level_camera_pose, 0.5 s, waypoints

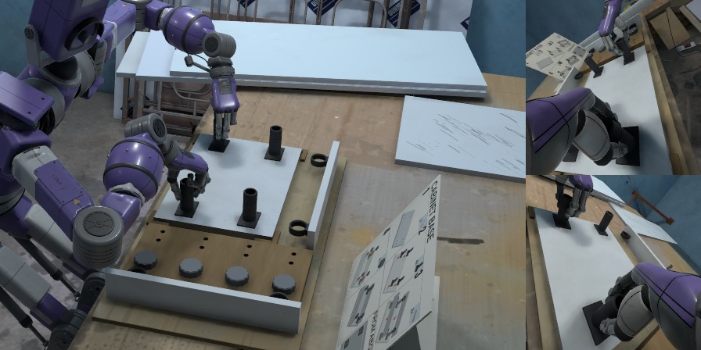R -123 1083 1569, 0 100 0, 89 0 46, 23, tips 16 24 124, 25 63 125, 10 63 125, -10 43 56. L -61 1084 1862, 0 100 0, -24 0 97, 23, tips 18 -26 124, 24 -64 126, 8 -63 126, -10 -43 56. Base. Camera 1941, 3 55 84, 100 -5 0
R469771642500600500589500546023t500500500i500500500m500500500r500500500 L485771716500600500476500597023t500500500i500500500m500500500r500500500 B500500500

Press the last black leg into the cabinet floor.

R469770643500600500588500547027t500498500i500501500m500502500 L484771715500600500476500597026t500502500i500499500m500498500r500500501
